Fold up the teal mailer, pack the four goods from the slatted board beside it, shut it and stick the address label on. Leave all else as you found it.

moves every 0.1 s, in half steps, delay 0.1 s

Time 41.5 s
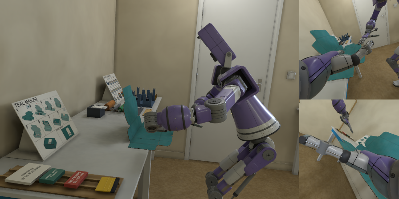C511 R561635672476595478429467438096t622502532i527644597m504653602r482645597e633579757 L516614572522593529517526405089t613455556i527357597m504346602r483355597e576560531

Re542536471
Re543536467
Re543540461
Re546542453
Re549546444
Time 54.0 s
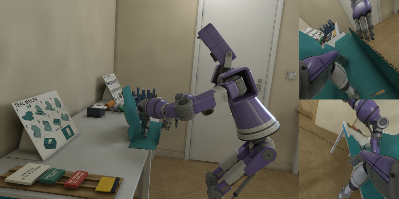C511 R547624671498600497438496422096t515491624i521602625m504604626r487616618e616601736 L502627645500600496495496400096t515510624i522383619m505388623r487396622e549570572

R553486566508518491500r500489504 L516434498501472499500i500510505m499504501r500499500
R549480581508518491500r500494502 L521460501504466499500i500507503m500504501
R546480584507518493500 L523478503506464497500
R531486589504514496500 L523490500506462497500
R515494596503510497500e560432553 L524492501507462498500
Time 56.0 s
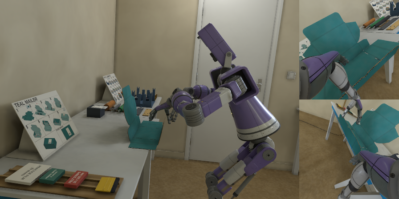C511 R563621721507600505421509440096t515488623i521606624m504606626r487607621e647572759 L524606647498599515595507468096t515512623i521394624m504394625r487393622e557573557

L504498501500492500500
hold
hold
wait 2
R501500499
R503500500
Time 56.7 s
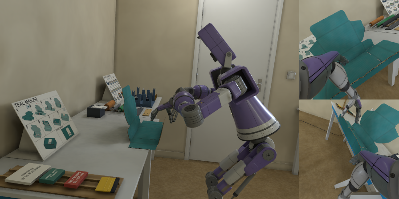C511 R563621721507600505421509440096t515488623i521606624m504606626r487607621e647572759 L525606647496599515597507477096t515512623i521394624m504394625r487393622e557574559

hold
hold
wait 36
R462504502497506503500 L493536504499498496500e501506504
R424506507497512506500 L486570506497496492500e506518508
R404506510496512507500 L483584506498496490500e510526510
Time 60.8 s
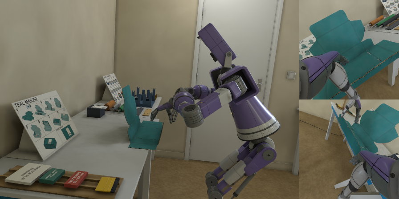C511 R561622721507600504420508441096t515488623i521606624m504606626r487607621e645572759 L525608647497599515597506478096t515512623i521394624m504394625r487393622e557575560

R405506508496512507500 L487576504500498492500
R408506508496514507500 L493560502
R407508507496514507500 L499550501
R407508501497514506500 L500540500500500500500
R405508497499514504500 L500532500
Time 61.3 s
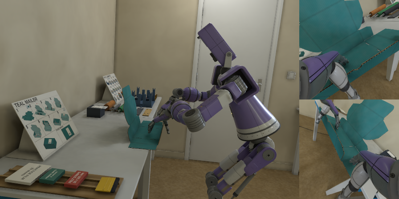C511 R536624724502600501413502451096t515488623i521606624m504606626r487607621e627583754 L522626648503599514598500479096t515512623i521394624m504394625r487393622e560581562

R407506493500514503500 L500520500
R414506491501512501500
R442504494501508501500 L501516499m499499501
R476502499 Lt501500500
Lm499498501
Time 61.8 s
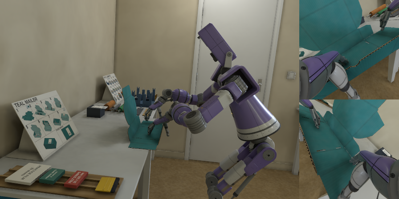C511 R515625722501600500408501460096t515488623i521606624m504606626r487607621e607589746 L522629649500599514598503480096t515512623i521394624m504395624r487393622e561583562

hold
hold
Lm500498502
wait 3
Lm499497501
hold
hold
Lm499496500
hold
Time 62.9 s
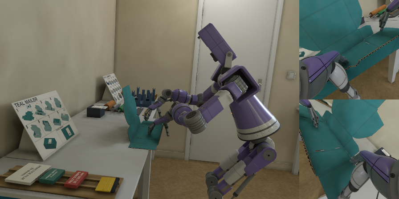C511 R514625723500600500408500460096t515488623i521606624m504606626r487607621e607589745 L522629649499599514598504480096t516512623i521394624m504394625r487393622e561583562

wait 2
R463502503 L499516499498500493500t499494502i500502501m500499501r500502500
R428502505 L496516499500500494500t499489501i500507501m500507500r500507500
R412502501500496500500 L493516499500500494500t500491501i500512501m500512500r500511500
R421502495500490500500 L493516499499500496500t500501500i500507500m500512500r500511500
R443500487500480500500 L497516500499500496500i500504500m500507501r500504500
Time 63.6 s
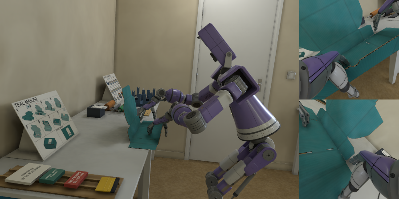C511 R501625723500600500409500459096t515488623i521606624m504606626r487607621e597588741 L521629649498599515598505480086t515503624i521405626m504399624r487403622e561583562

R471498478500470500500 L500516500500500497500t500503500i500503500m500507501r500503500
R501500476501470501500 L500516500t500492501m500504501r500504500
R526502470500474503500 L500516500i500503500
R552502470500484500500i502502499 L500514500500502497500t500493501i500502500m500504501r500504500
R572506464i503503499 L499516501t500495500i500503500m500505501r501504500
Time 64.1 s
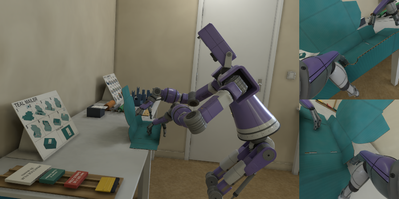C511 R499624718499600500420499439096t515488623i519604625m504606626r487607621e589585737 L519629649496599515598507480079t515500625i521409625m504403624r487408622e561583562

R573504459501498499500 L499516501501500496500i500503500r500504500
R566502450i501504499 L499514501501500496500t500497500i500503500m500504502r500504500
R547502434i501504499 Lt500497500i500503500m500504502r500504500
R532502425i501503499 Li500503500m501504502r501504500
R510502418 Lt500497500m501504501
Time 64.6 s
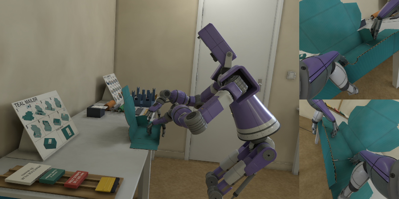C511 R515625704499600500421500438096t515488623i521607624m504606626r487607621e602591741 L518630649494599516598510480069t515495625i521414625m503407624r487413621e562584562

R492500425 Li500502500m501505501r500503500
R489500451i499500500 L503516500t500498500i500502500
R494500480i499499500
Lt500498499i500502500m501505501r500502500
Ri500499500m501501499 Lt500499499i500501500r500503500
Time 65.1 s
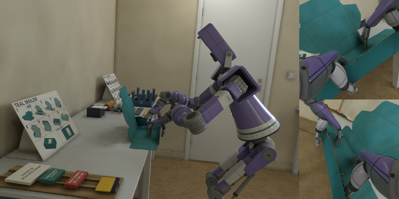C511 R515625691500600500421500438096t515488623i521606624m503606626r487607621e598594735 L518630649493599516597510480065t515492625i521417625m503408624r488415621e562584562

Lm501506501r500504500
Li500502500m500507501r500505500
Lr500505501
Lt499501500i500501500
Rm501501500 L507516498r500504500
Lr500504500
R500500500 Lt500501500
R516498521503500497500m500501500
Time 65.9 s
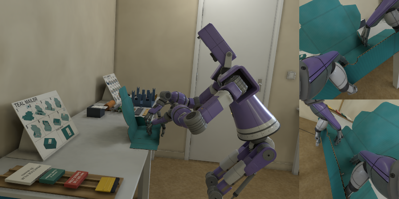C511 R514625691500600500421500438096t515488623i521606624m505606625r487607621e598594735 L518629649493599515597510480063t515492625i521419625m503410624r488418622e562584562

R537496550504500493500 Li500499500
R543496573507500490500
R535496582508498489500t501499500
R528494589508496491500m500499500
R528496589508494491500
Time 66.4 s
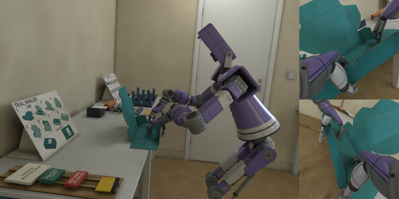C511 R523624705506600505422507438096t515488623i521606624m505607625r487607621e605590743 L518629649493599516597510480064t515493624i521418625m503410624r488418622e562584562

R538496576506494491500
R549496562504494493500
R568498539504496496500
R581500512e574480530
R590502496
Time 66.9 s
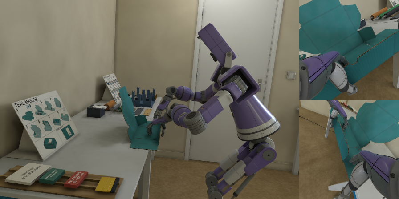C511 R535623723511599510426515435096t515488623i521606624m505606625r487607621e616582753 L518629649493599516597510480064t515493624i521418625m503410624r488418621e562584562

R590502490
R570500468
R537500439
R487502442
R443502464
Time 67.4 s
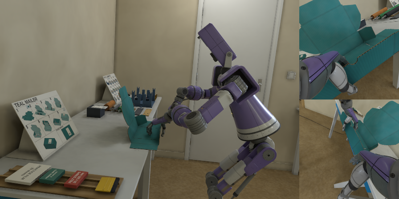C511 R554623716511599511426515435096t515488623i521606624m505606625r487607621e632577758 L518629649493599516597510480064t515493624i521418625m503409624r488418622e562584562

R418500478
R412500476
R417498459
R431496441500500500500 Lt500502500i500495500m501503501r500494500
R450494426m499502500 Lt500505500i500490500m501498501r500488500
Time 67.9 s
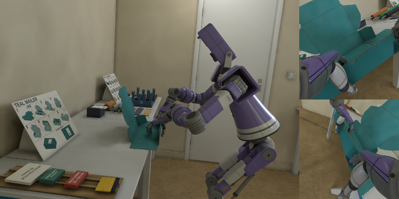C511 R535623707512599510426516435096t515488623i521606624m504605625r487607621e612587748 L518629649493599515597510480064t515493624i521418625m503410624r488418621e562584562

R469492417 Lr500486500
R485494435 Lm501499502r500488499
R495498470i500502500 Lr500498500
Lt500501500r500503500
R500502500
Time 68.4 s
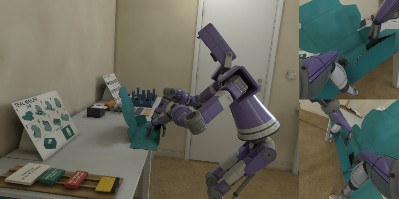C511 R527621691512599511426516435096t515488623i521606624m504607625r487607621e599591739 L518630649493599516597510480075t515498624i521408625m504408624r488403621e562584562

Rm501500500 Lm501501503
Ri501499500
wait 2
Lt500499500
Ri501500500
Ri500498501
R497502500i500497501
Ri500496501
Ri500496501
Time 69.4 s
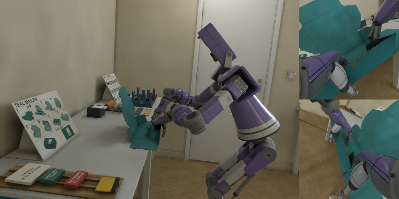C511 R528621691512599510426516435096t515488623i521604624m504607625r487607621e599592739 L518629649493598516597510480075t515498624i521408625m504408625r488407621e562584562

Ri500496501
hold
R494502509500498500500t500504501i500493501m500496500r500495500
R482504536500494500500t500509501i500490500m500490500r500490500
R475504565500490500500t500512501i500490500m500488500r500488500
R484506579500490500500t500513500i500498499m500488500r500488500
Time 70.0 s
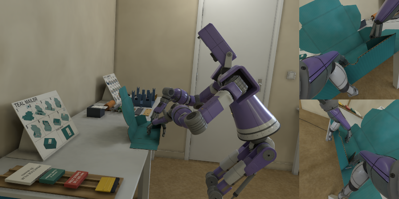C511 R525622696512599511427516433086t515494624i521591626m504600625r487599621e599591739 L518629649493598516597510480075t515498624i521408625m504408625r488407621e562584562

R504506585499490501500t500507500i500497500m500489500r500494500
R534504580497490503500t500506500i500498500m500495500r500494500
R558502576496488504500i500499500m499500500 Lm500500502
R569504570492484506500t500511500i500496500m500499500
R570512568486482509500t500501500i500501500m500499500
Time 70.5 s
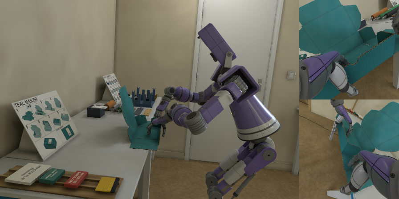C511 R533623716508599509434512425067t515506624i521588626m504589625r487588621e610585750 L518629649493598516597510480075t515498624i521408625m504408625r488407621e562584562

R566522561480480512500i501500500m500498500
R557528553478480514500i500501500e578488515
R550532549476482516500
R543540548475484514500
R525552544475488514500
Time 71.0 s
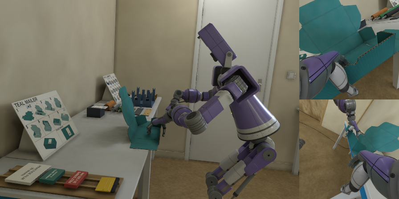C511 R549629730494599490448488415065t515507624i521587626m504587625r487588621e633580756 L518629649493598516597510480075t515498624i521408625m504408625r488407621e562584562

R506566537472490515500 Lm501500501
R488574530472494515500
R478580526472496515500
R476572522476496513500
R479568519478496512500
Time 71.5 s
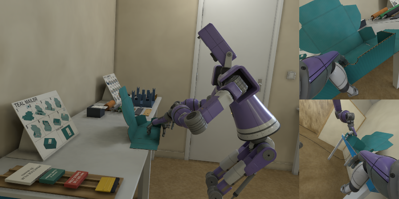C511 R548646738481591464458459419065t515507624i521587626m504587625r487588621e629591748 L518629649493599516597510480075t515498624i521408625m504408625r488407621e562584562

R483548514485498507500
R492524506
R500506503500500500500 Lm501500502
R501502501
hold
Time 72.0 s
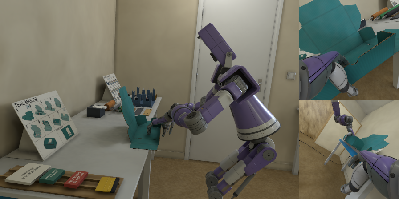C511 R546654740477586455462449423065t515507624i521587626m504587625r487588621e615594743 L518629649493599516597510480075t515498624i521408625m504408625r488407621e562584562

hold
hold
R480500480501494499500 L501516501498500493500i500503500m500504501r500504500
R461496462501488499500 L500516503498498493500t500492500i500504500m500503500r500506500
R453490457500484500500 L497516503498496493500
R457482461500482503500 L499516501500496492500t500492500i500503500m500503500r500504500
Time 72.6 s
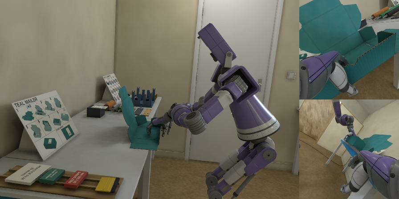C511 R541653735480587454466450420065t515507624i521587626m504587625r487588621e611594742 L518630649493599515598510481069t515494624i521411625m504409624r488412621e562584563

R470464479503478506500 L501514501t500494500i500504500m500504501r500505500
R482446496504476507500 L501514501500498494500t500495500i500505500m500505502r500505500
R487436504503474508500 Lt500495500i500504500m500506502r500506500
R485436504504474510500 Lt500495500i500503500r500505500
R472438498506478511500 Lm500506501
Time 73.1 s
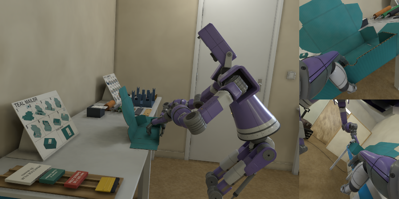C511 R535641731485587453486451414065t515507624i521587626m504587625r487587621e602590742 L517630650492599515598510484059t515488624i521417625m504411624r488418621e561585564

R460438486507480513500 L503516500
R453440477507484510500 Lt500498500
R450440471506488506500 Lt500499500i500499500m500506501
R453440468504494499500 Lt500502500i500498500
R456438465504498493500t496500500 Lm501507501
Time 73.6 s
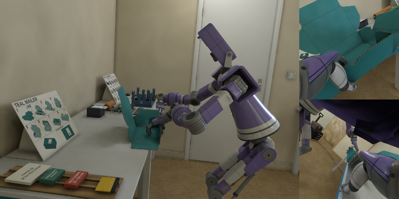C511 R525625727485589456503456410065t521506624i521587626m505587625r487587621e593584742 L517630650492599515598511484058t515486624i521418625m503409625r488420621e561585564

R457438461503500489500e465474493 Lt500501500i501500500m501509501r500502500
R461440459500500489500 Le496494499
R464448454498502490500 Lt500501500m500508501
R465456444497504489500
R469464434496504487500 Li499500500
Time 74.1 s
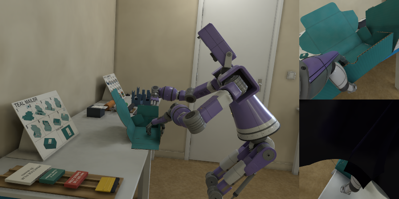C511 R515610716493590457499457410065t515506624i521587626m504586625r487587621e584578739 L517629650492599515598511484060t515488624i522417625m504409625r488421621e561584564

R475470431496504490500
R483480428496504496500
R492490425500504497500m499502500 Li500499500
R495500422513502498500
R495508425525502500500
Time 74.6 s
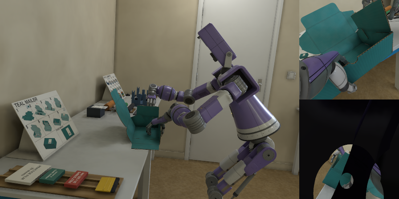C511 R510604698497590456493456410064t515506624i521585626m504587625r487587621e580580733 L517629650492599515598510484060t515489624i521417625m504409625r488421621e561584564

R492520434534500500500m501500500
R491532446537500497500i500505500
R490540459531500497500
R490546468525500500500i500506499
R493540482517500500500i500507499
